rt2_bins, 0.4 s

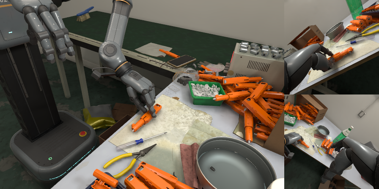R 559 -175 1036, 0 0 -100, 100 0 0, 96, tips 17 -13 122, 29 106 124, 6 107 125, -18 107 121. L 671 35 771, 26 -3 -96, -96 -8 -26, 0, tips 27 -60 113, 28 -92 127, 6 -44 75, -13 -41 67. Camera 956 -388 1192, -46 67 -57, 82 58 2

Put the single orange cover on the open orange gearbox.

0 128 128 128 128 128 128 0 128 128 128 128 128 128 128 128 128 128 128 128 128 128 128 128 128 128 218 126 142 135 129 117 126 128 128 128 128 128 128
